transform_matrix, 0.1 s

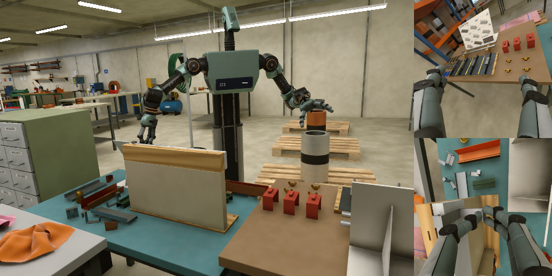R 441 -546 298, 4 -29 -95, -75 63 -22, 0, tips 0 -8 146, 12 8 147, -12 9 147. L 535 287 366, 91 -14 -39, -34 -78 -52, 126, tips 0 75 145, 12 -74 147, -12 -74 147. Base. Camera 1763 -464 614, -96 16 -23, 18 98 -6
right matrix: -0.665 -0.746 0.038 0.441 -0.721 0.628 -0.294 -0.546 0.195 -0.223 -0.955 0.298; gripper: 0.000; thumb: 0.000 -0.008 0.146; index: 0.012 0.008 0.147; middle: -0.012 0.009 0.147
left matrix: 0.233 -0.343 0.910 0.535 -0.603 -0.785 -0.142 0.287 0.763 -0.516 -0.390 0.366; gripper: 0.126; thumb: 0.000 0.075 0.145; index: 0.012 -0.074 0.147; middle: -0.012 -0.074 0.147
base: 0.000 0.000 0.000

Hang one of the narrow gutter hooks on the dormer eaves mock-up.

right matrix: -0.666 -0.745 0.040 0.441 -0.719 0.626 -0.302 -0.546 0.200 -0.229 -0.953 0.291; thumb: 0.000 -0.002 0.143; index: 0.012 0.003 0.144; middle: -0.012 0.003 0.145
left matrix: 0.233 -0.343 0.910 0.535 -0.603 -0.785 -0.142 0.286 0.763 -0.516 -0.390 0.366
